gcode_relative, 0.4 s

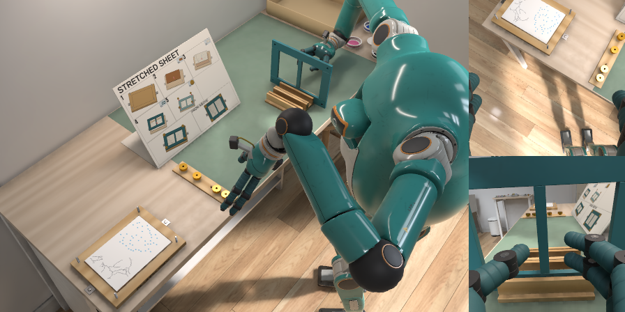R 236 -476 907, 57 82 0, 82 -57 0, 34, tips 0 -26 145, 12 25 147, -12 25 147. L 432 273 1133, 50 -5 -86, -12 -99 -1, 126, tips 0 75 145, 12 -74 147, -12 -75 146. Base. Camera 362 956 1990, 7 -66 -74, -100 -9 -2

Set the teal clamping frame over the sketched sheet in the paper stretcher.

T1 G91 G1 X16.0 Y32.4 Z-0.7 A0.0 B0.0 C0.0 S34.6
